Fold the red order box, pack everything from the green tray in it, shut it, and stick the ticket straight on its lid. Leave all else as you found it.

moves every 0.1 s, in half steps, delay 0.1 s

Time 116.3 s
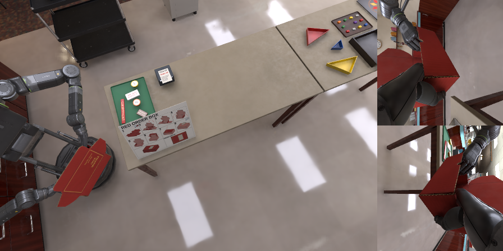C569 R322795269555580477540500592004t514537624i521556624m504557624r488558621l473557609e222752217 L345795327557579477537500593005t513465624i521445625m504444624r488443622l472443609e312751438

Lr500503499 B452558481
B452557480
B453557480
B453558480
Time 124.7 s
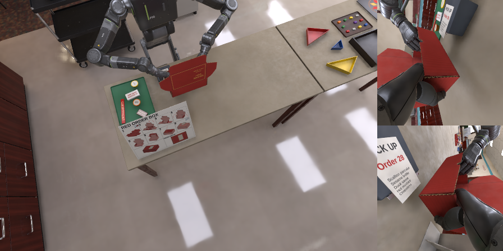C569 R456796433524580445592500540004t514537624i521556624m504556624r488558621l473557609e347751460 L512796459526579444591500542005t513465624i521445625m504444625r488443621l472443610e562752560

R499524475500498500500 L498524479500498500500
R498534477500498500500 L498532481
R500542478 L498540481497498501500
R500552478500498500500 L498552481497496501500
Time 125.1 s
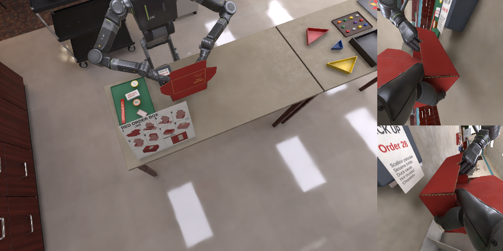C569 R456802427524580446591500541004t514537624i521556624m504557624r488558621l473557609e349753460 L512802454526579445590500543005t513465624i521445625m504444625r487443621l472443610e559756556

R500562478498496499500 L497562480
R498570477 L497572480500498500500
R499574479500498500500 L498574481
R500556487 L498556490
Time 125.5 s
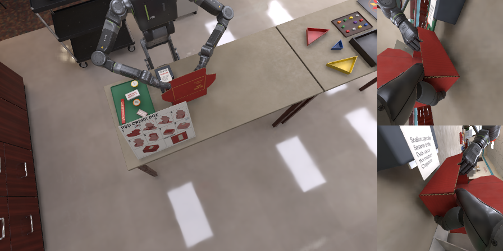C569 R457816422525580446590500543004t514537624i521556624m504556624r488557621l473557609e353758460 L512816449527579445589501545005t513465624i521445625m504444625r487443621l472443610e554762552

R501530498t501513495i500492497m500496498 L499530497t501491497i500504498r501502499l499501500
R498510504t500504499i500497499m500499499 L499510502t500497499i500501499m500501499r500501500l500501500
Rt500499500i500501500m500501500r500501500l500501500 Lt500501500i500499500m500499500r500499500l500499500
R498506504t500499500i500502500m500502500r500502500l500502500 Lt500501500i500498500m500498500r500498500l500498500
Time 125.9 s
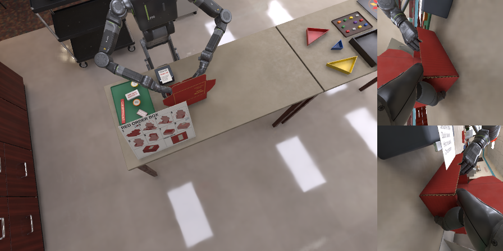C569 R457822420526580446590500543006t514536624i521556624m504557624r488557621l473557609e355759460 L512822448527579445589501545006t513466624i521445625m504444624r488443621l471443610e553764551

Rt500499500i500502500m500502500r500503500l500503500 Lt500502500i500498500m500497500r500497500
Rt500499499i500503500m500503500r500503500l500503500 Lt500502500i500497500m500497500r500497500l500497500
Rt501494500i500506501m500506501r500506500l500507500 L500504504t501505500i500492501m500494501r500494500l501494500
Rt501491500i500508501m500507501r500507501l500508500 Lt501507500i500487501m500492501r500492500l501492500
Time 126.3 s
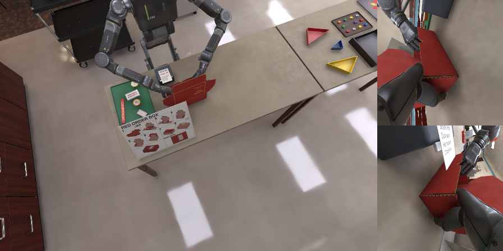C569 R457822420526581447590500543011t514534624i521559624m504559624r488561621l473560609e355759460 L512822448526579445589501545011t513468624i521443625m504441624r488440621l472441610e553764551

Ri500507501m500506501l500508500 Lt502505500i500486500
Rt500496500i500507501m500504501l500505500 Li500489500l500493499
Ri500506501r500502500 Li500493500
Rt500501500i501506501 Li500501500
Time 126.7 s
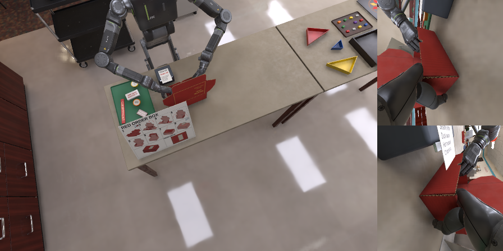C569 R457822420526581447590500543026t515526624i521566625m504566625r488567622l473569609e355759460 L512822448526579445589501545028t515474624i521428625m504433625r488433621l473432609e553764551

R495500504 L499498506i500504500l500499500
R493474514 L494474517i500505500
R487440525t500497500i500505500m500503500r500503500l500504500 L492442525t500501500i500502500m500499500r500499500l500499500
R481408524t500491500i500507500m500509500r500508500l500509500 L499416524497498501500
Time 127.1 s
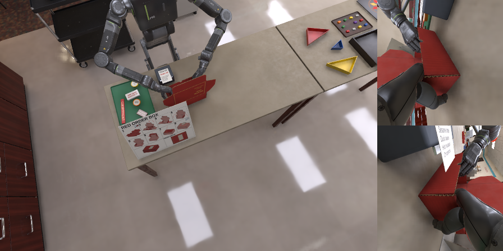C569 R456819422525581447590500543027t515526624i522571626m504567625r488568622l473569609e352757461 L511819450527579445589501545026t515474624i521432625m504433625r488433621l472430609e555762554

R475396518501502498500t500486500i500511500m500514500r500514500l500513500 L507412517500494504500m500499500r500499500
R470404505506518496500t500483500i500514500m500515500r500516500l500517500 L509432509503486513500
R462424496515534497500t500484500i500513500m500516500r500514500l500515499 L510456503502478521500
R449446485519542494500r500510500 L511470501502476526500
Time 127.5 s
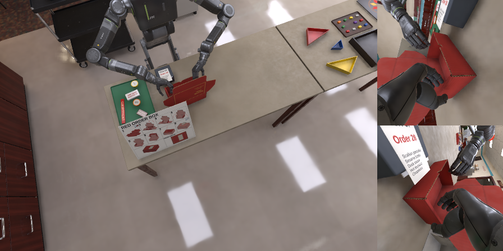C569 R450799425522582447594497535057t515511624i521584626m504582625r488583622l472587610e343749462 L512803453525581448585506552028t515475624i521432625m504432625r488432621l472429609e558758557

R439462478520544492500m500506500 L512470499502474526500
R433474477522544493500 L514470498502474526500
R428482483522544493500 L516474499502474526500
R425488493519546494500 L520476497501474525500
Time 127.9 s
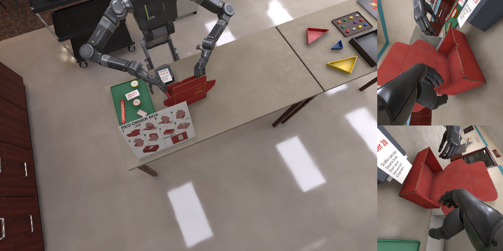C569 R437792420511589455599490503072t515503624i521590626m504590625r488591622l473592608e334745467 L515798453518586453571521567028t515475624i521432625m504432625r488432621l472429609e558759560

R426490505519546494500 L520478497501476525500
R426492513522546493500 L521478495502476526500
R427494519522544493500 L523480494502474526500
R428494522519544494500 L526482493502474526500
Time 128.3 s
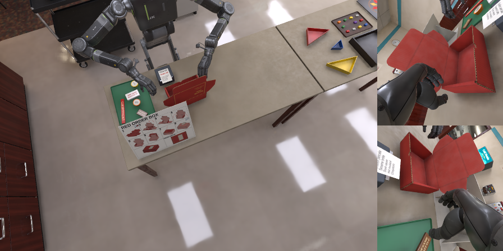C569 R420790422502594467594487468072t515503624i521590626m504590625r488591622l473592608e323739475 L519793452510590457553532579028t515475624i521432625m504432625r488432621l472429609e558760563

R427494523519546494500 L526484493501474525500
R427494523522546493500 L526486493501476525500
R428494522522544493500 L527486491502476526500
R428496522521544495500 L527486491502474526500
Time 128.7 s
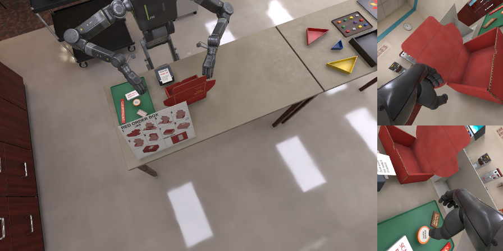C569 R404790427498598482577490437072t515503624i521590626m504590625r488591622l473592608e315728484 L524790450500591459530539587028t515475624i521432625m504432625r488432621l472429609e557762564

R427496523521544495500 L527486491502474526500
R427496523522544493500 L527486491502474526500
R434496520519540494500 L527486491502474526500
R461496511511526497500 L529486492501474525500
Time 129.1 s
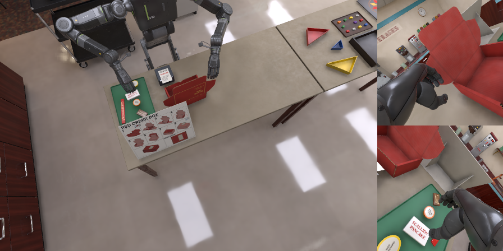C569 R388789432500600497552498415072t515503624i521590626m504590625r488591622l473592608e310715492 L529787448489591460505541591028t515475624i521432625m504432625r488432621l472429609e555765565

R487498504 L528488494501476525500
L527490491502476526500
L527488491502474526500
R503498499 L527486491503474524500
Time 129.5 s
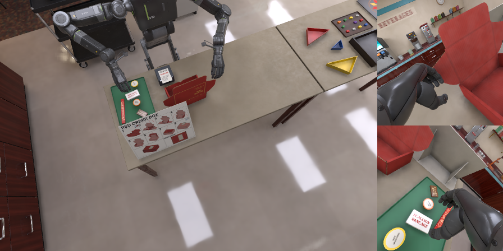C569 R385789433500600500545500411072t515503624i521590626m504590625r488591622l473592608e310714493 L535785446479588458480538590028t515475624i521432625m504432625r488432621l472429609e554767564

L526488493503476524500
L527486491502476526500
L528488494502474526500
L526488493502474526500
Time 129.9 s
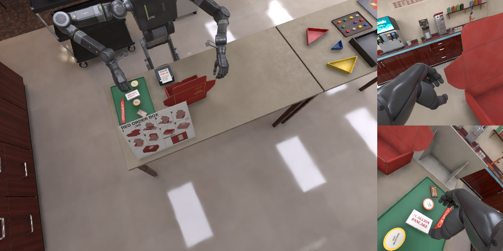C569 R385789433500600500546500411072t515503624i521590626m504590625r488591622l473592608e310714493 L540782445471585455457530585028t515475624i521432625m504432625r488432621l472429609e552769563

L526488493502474526500
L527488491501476525500
L526488493501476525500
L528488494502474526500
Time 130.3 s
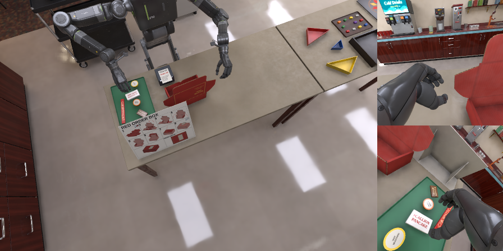C569 R385789433500600500546500411072t515503624i521590626m504590625r488591622l473592608e310714493 L545779443464579450437519575028t515475624i521432625m504432625r488432621l472429609e550772560

L526486493502474526500
L526486493502474526500
L523488494502476523500
L515492497502486514500
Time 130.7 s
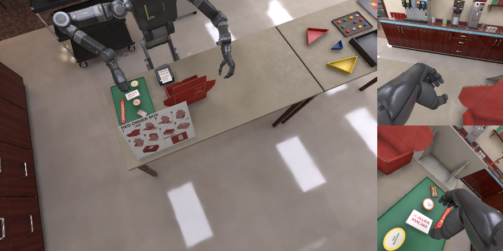C569 R385789433500600500546500411072t515503624i521590626m504590625r488591622l473592608e310714493 L550776441459572444422504562028t515475624i521432625m504432625r488432621l472429609e548773557

hold
L502500501
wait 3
R502498501 L502500501
R503498499 L503500499
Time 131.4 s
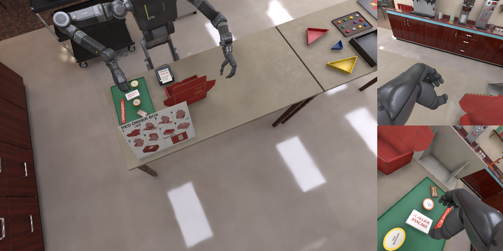C569 R385789433500600500546500411072t515503624i521590626m504590625r488591622l473592608e310714493 L551776441458571443419500559028t515475624i521432625m504432625r488432621l472429609e547773556

hold
R502498501
hold
hold
R503542504
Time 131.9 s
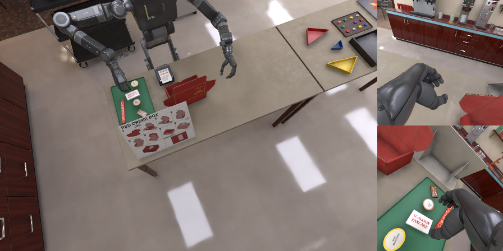C569 R385789433500600500546500411072t515503624i521590626m504590625r488591622l473592608e310714493 L552776441458571443419500559028t515475624i521432625m504432625r488432621l472429609e547773556

R504588505
R504612505 L500500500
R503608504500498500500
R503592504
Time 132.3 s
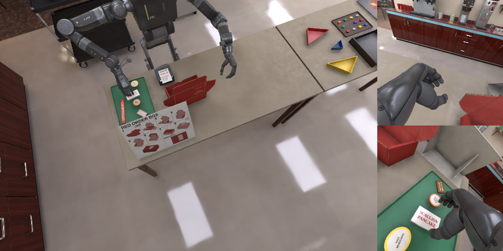C569 R386810434500600500546500411072t515503624i521590626m504590625r488591622l473592608e312725488 L552776440458571443419500559028t515475624i521432625m504432625r488432621l472429609e547773556

R503570504
R501552503
R502534501
R502518501
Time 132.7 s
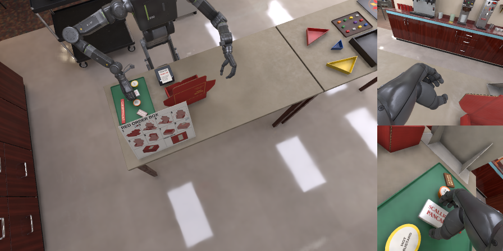C569 R386822434500600500546500411072t515503624i521590626m504590625r488591622l473592608e314733486 L552776441458571443419500559028t515475624i521432625m504432625r488432621l472429609e547773556

hold
hold
Rt500503500i500499500m500497500r500498500l500495501
Rt500509500i500493500m500491500r500492500l500489501
Rt500512500i500490500m500488500r500488500l500488501
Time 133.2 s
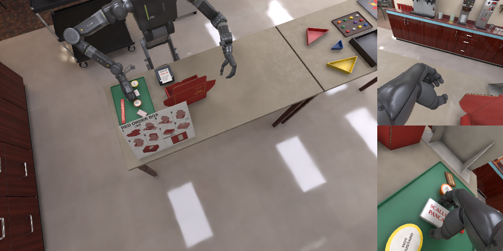C569 R386823434500600500546500411070t515504624i521590626m504589625r488590622l473589609e315733486 L552776441458571443419500559028t515475624i521432625m504432625r488432621l472429609e547773556

Rt500511500i500490500m500489500r500488500l500495500
Rt500504500i500496500m500495500r500495500l500497500
Rt500498500i500495500m500501500r499500500
Rt500505500i499497500m500499500r500499500l500497500
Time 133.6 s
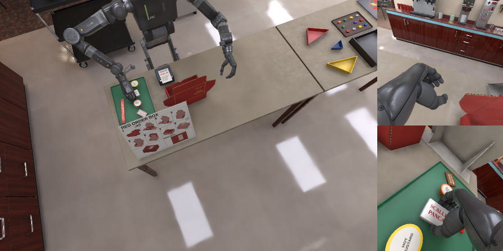C569 R386823434500600500546500411054t515511625i521581626m504580625r488580622l473580609e315733486 L552776441458571443419500559028t515475624i521432625m504432625r488432621l472429609e547773556

Rt501513499i499494499m500497499
R499498502t501519498i499492499m500495499r500497499l500498500
R499488502i500492499
R500474500t500518497i500490499m500493499l500497500
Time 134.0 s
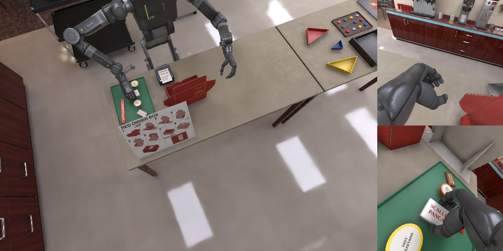C569 R386823434500600500546500411051t515514625i521580626m504580625r487579621l473578609e314733486 L552776441458571443419500559028t515475624i521432625m504432625r488432621l472429609e547773556

R501452498
R502436501
R502428501
R502430501
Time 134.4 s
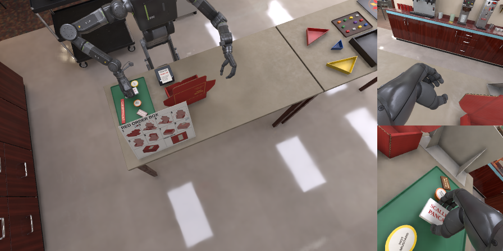C569 R386811434500600500546500411051t515514624i521580626m504579625r487579621l473575609e313725488 L552776440458571443419500559028t515475624i521432625m504432625r488432621l472429609e547773556

R502454501
hold
hold
hold
hold
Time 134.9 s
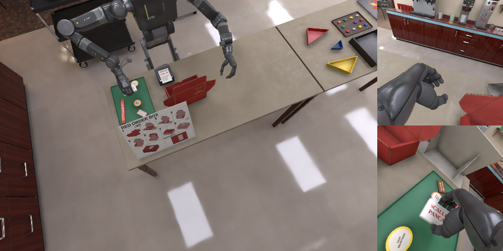C569 R386805434500600500546500411051t515514624i521580626m504579625r487579621l473575609e312722489 L552776441458571443419500559028t515475624i521432625m504432625r488432621l472429609e547773556

R521460502500498500500
R546428503500492500500
R581442504500472500500
R612476506502450501500t499518497e536568447
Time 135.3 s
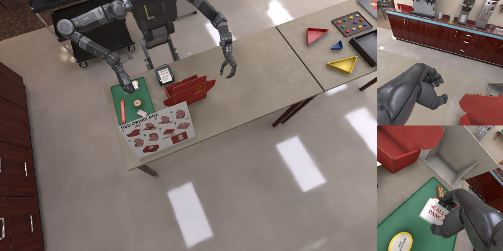C569 R396796435500600500555500416051t515514624i521580626m504579625r487579621l473575609e313725487 L552776441458571443419500559028t515475624i521432625m504432625r488432621l472429609e547773556

R625494506500440500500
R628496505500436500500
R626500509500438500500
R624498508498438499500
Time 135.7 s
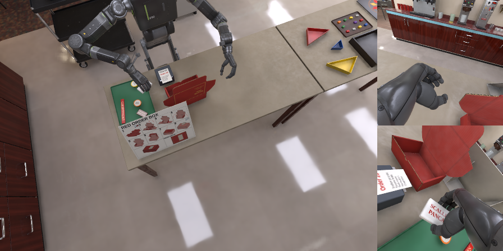C569 R422795436500600501586501449051t515514624i521580626m504579625r487579621l473575609e327742472 L552776440458571443419500559028t515475624i521432625m504432625r488432621l472429609e547773556

R624498508498438499500
R624496508500438500500 L501498503
R624496508500438500500
R624498508498438499500e626518448
